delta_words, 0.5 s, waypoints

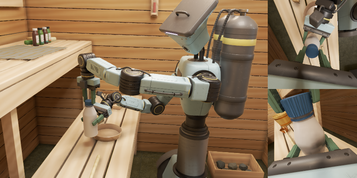R -218 558 1185, -57 34 -75, -79 1 61, 72. L -213 447 1193, 2 100 1, 85 -1 -53, 41. Camera 707, 1 30 95, 100 -3 0

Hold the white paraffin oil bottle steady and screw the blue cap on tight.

R right 1 up 2 away 1 tipaway 0 close 4 L down 1 near 1 cw 52 tipleft 1 close 4
